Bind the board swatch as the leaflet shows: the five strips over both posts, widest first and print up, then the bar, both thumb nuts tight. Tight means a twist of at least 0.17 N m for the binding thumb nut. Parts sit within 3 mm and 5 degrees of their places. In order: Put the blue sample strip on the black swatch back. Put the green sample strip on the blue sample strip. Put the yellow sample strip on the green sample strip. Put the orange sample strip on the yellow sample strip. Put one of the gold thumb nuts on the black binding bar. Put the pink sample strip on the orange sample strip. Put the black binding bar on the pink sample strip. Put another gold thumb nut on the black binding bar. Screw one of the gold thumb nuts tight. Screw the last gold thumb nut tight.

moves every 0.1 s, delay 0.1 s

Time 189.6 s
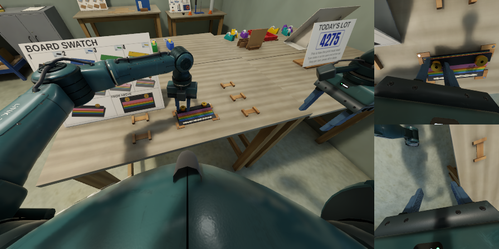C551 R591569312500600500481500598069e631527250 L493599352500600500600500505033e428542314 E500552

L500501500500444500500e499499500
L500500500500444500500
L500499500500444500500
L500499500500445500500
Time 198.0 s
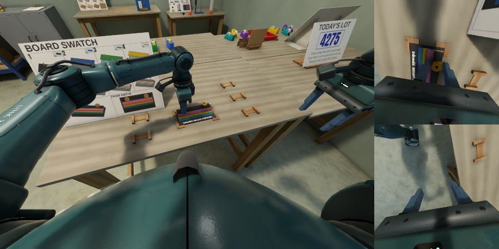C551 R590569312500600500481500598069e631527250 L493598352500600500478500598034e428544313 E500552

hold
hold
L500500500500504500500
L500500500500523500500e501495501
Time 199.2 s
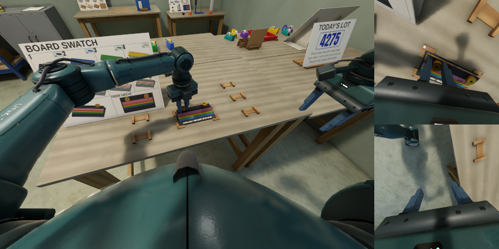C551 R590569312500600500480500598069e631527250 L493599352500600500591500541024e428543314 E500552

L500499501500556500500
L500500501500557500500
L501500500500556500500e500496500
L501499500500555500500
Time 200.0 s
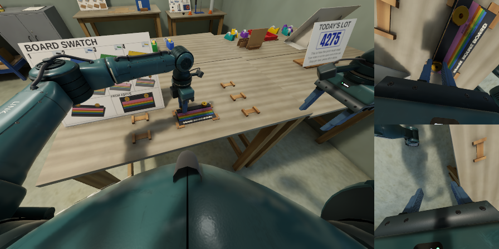C551 R590569312500600500481500598069e631527250 L493598352500600500534500406024e429541314 E500552

L501500500500555500500
L501499500500555500500
L501500500500557500500e500498500
L500500500500556499500
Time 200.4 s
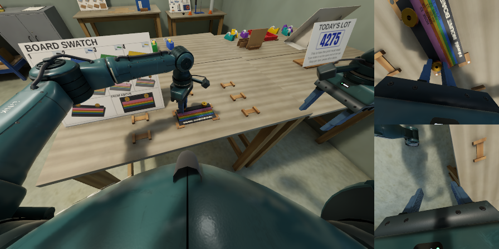C551 R590569312500600500480500598069e631527250 L493598352499600500453500412024e429541314 E500552

L500500500499555500500
L500500500500556500500
L500500500500555500500e500498500
L500500500500555500500
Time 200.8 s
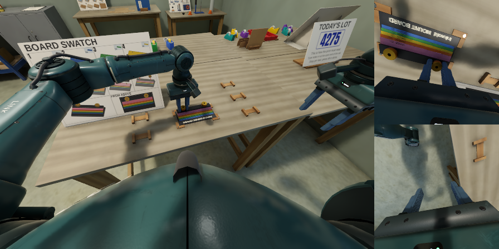C551 R590569312500600500481500598069e631527250 L493598352500600500403500475024e428540314 E500552

L500499500499556500500
L500500500499556500500e500497500
L500500500500552500500
L500499500500532500500
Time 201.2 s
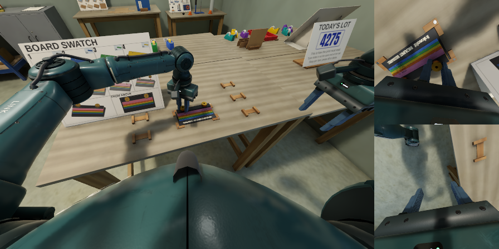C551 R590569312500600500480500598069e631527250 L493598352500600500416500555024e428540314 E500552

L500499500500513500500
hold
hold
L500499500500499500510
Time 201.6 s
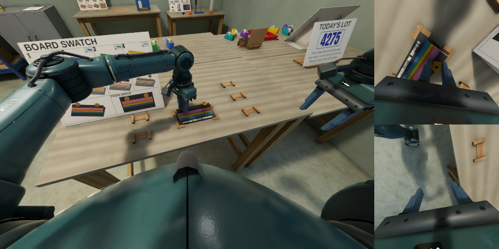C551 R590569312500600500481500598069e631527250 L493598352500600500436500577024e428539314 E500552

hold
hold
hold
L500501500500496500500
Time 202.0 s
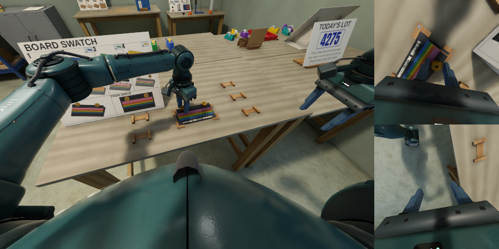C551 R590569312500600500481500598069e631527250 L493598352500600500435500576034e429539314 E500552

L500501500500477500500
L500500500500457500500
L500500500500447500500e500499500
L500500500500445500500
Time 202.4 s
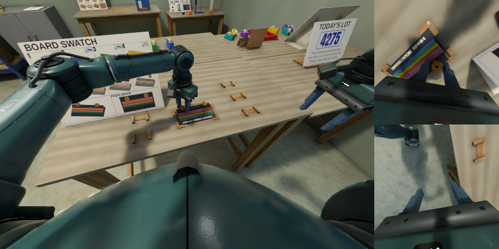C551 R590569312500600500480500598069e631527250 L493598352500600500414500551034e429540314 E500552

L500500500500444500500
L500501500500444500500
L500500500500445501500e501500500
L500500500500445501500
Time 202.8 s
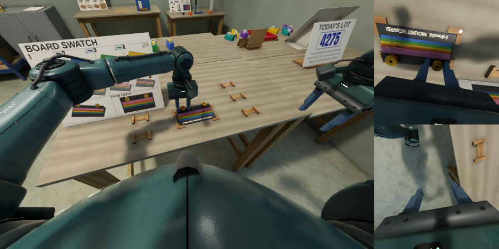C551 R590569312500600500480500598069e631527250 L493599352500600500404500471034e428541314 E500552

L500499500500444500500e499498500
L500500500500445500500
L500500500500445500500
L500500499500444500500e499499500
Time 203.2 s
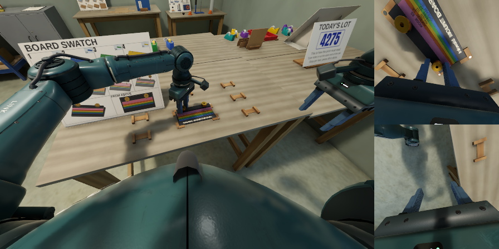C551 R590569312500600500481500598069e631527250 L493598352500600500456500410034e428540314 E500552

L500500500500444501500
L500500500500444501500
L500500500500444500500
L500500500500445500500e500500500
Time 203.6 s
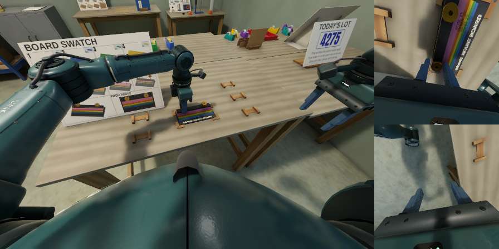C551 R590569312500600500481500598069e631527250 L493598352500600500537500407034e428540314 E500552

L500500500500444500500
L500500500500445500500
L500500500500444500500
L500500500500444500500e499498500
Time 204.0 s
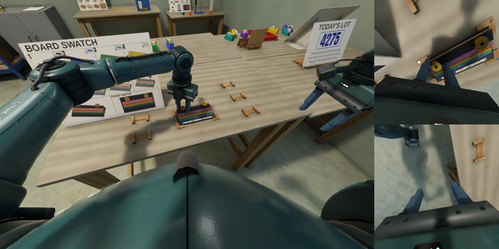C551 R590569312500600500481500598069e631527250 L493598352500600500593500464034e428542314 E500552

L500500500500445500500
L500500500500445500500
L500500500500445500500
L500500500500445501500
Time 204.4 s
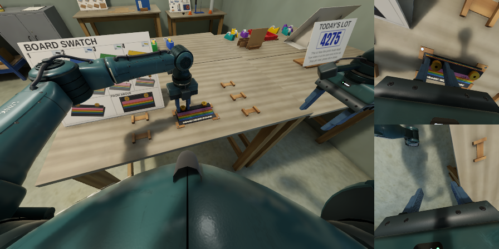C551 R590569312500600500481500598069e631527250 L493598352500600500589500545034e428541314 E500552

L500500500500445501500e501499500
L500500500500444500500
L500500500500444500500
L500500500500448500500
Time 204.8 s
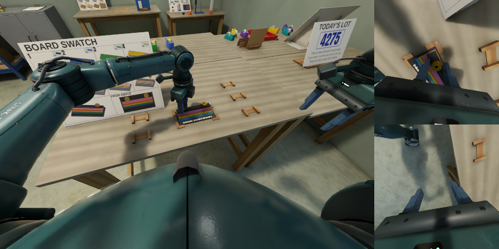C551 R590569312500600500480500598069e631527250 L493598352500600500528500596034e428542314 E500552

L500500500501468500500
L500500500500487500500
L500500500500498500500e499495500
L500500500500500500481e499495500
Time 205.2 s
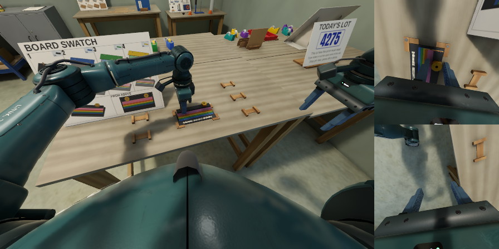C551 R590569312500600500480500598069e631527250 L493598352500600500477500597034e428543314 E500552

Le500499500
L500500500
hold
L500500500500504500500
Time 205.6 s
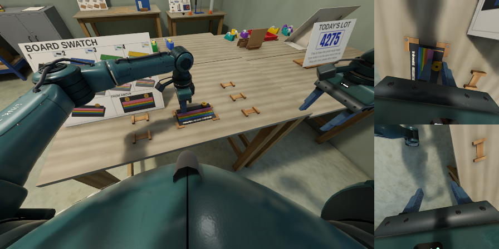C551 R590569312500600500481500598069e631527250 L493598352500600500477500597024e428543314 E500552

L500500500500524500500
L500500500500544500500
L500500500500554500500
L500500500500555500500e499496500
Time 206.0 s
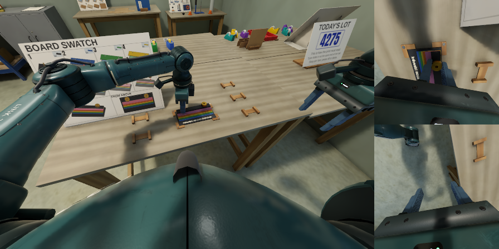C551 R590569312500600500480500598069e631527250 L493598352500600500511500599024e428543314 E500552

L500500500500555500500
L500500501500556500500
L500500501500556500500
L500500501500556500500e500498500
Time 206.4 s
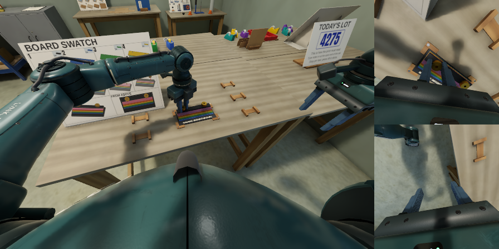C551 R590569312500600500481500598069e631527250 L493598352500600500580500560024e428542314 E500552

L501500501500556500500
L501500501500556500500
L500500500500555500500e500498500
L500500500500555500500
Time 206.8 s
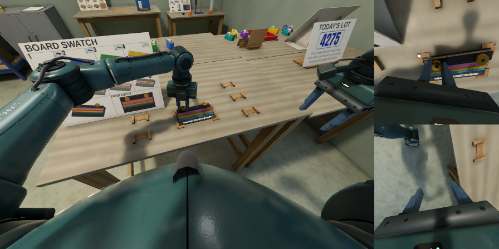C551 R590569312500600500481500598069e631527250 L493598352500600500598500480024e428542314 E500552

L501500500500556500500
L501500500499556500500e501498500
L501500500499556500500
L501500500500555500500
